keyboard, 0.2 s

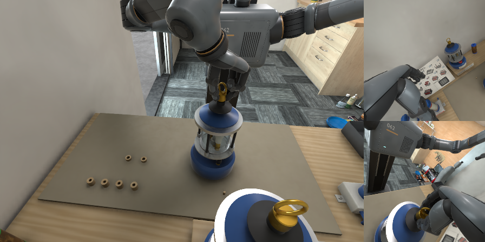R 103 256 395, 0 100 0, 90 1 43, 17, tips 17 27 123, 25 62 125, 6 59 124, -13 40 66. L 409 62 379, 0 100 1, 8 -1 100, 96, tips 17 13 122, 29 -106 123, 6 -107 125, -18 -107 121. Base. Camera 562, -1 66 75, 100 2 0

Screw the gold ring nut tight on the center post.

R> x16 ring 0 0 -1
